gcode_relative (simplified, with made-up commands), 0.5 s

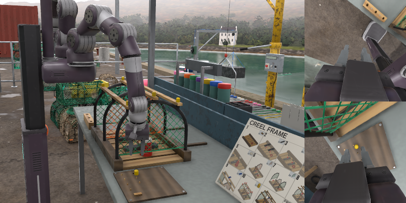R 221 -463 113, 9 25 -96, 93 -38 -1, 36. L 36 468 470, 0 1 -100, 25 -97 -1, 40. Base. Camera -241 -1592 591, 41 88 -21, 91 -42 2

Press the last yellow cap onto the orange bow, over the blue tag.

T1 G91 G1 X-0.6 Y-2.3 Z-27.7 A-0.4 B0.2 C3.7 S35.8
